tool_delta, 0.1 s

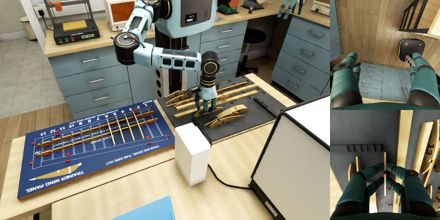R 149 586 665, 0 100 0, -37 0 93, 0, tips 19 -7 130, 19 8 131, -19 7 131, -19 -7 131. L 669 372 1198, 0 100 0, -83 0 -55, 112, tips 19 66 131, 19 -66 131, -19 -66 131, -19 66 131. Base. Camera 1482, -2 66 75, 100 3 0

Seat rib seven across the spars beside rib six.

R500500483t500511495i500483491m500482490r500518490 L500500500500500500500 B500500500
